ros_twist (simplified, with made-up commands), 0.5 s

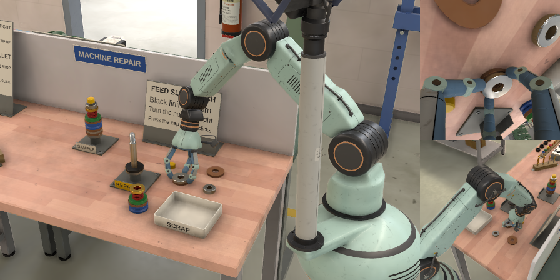R 452 262 14, -21 29 -93, -56 75 36, 43, tips 0 -16 133, 33 18 149, -31 16 149. Base. Camera -838 962 1000, 73 -46 -50, -52 -85 1

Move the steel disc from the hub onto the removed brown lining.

twist: {linear: {x: 0.000, y: 0.000, z: 0.000}, angular: {x: 0.00, y: 0.00, z: 0.00}}
gripper: {position: 0.057}
thumb: {thumb_x: 0.000, thumb_y: 0.000, thumb_z: 0.000}
index: {index_x: 0.029, index_y: 0.014, index_z: 0.003}
middle: {middle_x: -0.032, middle_y: 0.015, middle_z: 0.004}
cmd_vel: {linear: {x: 0.000, y: 0.000}, angular: {z: 0.000}}
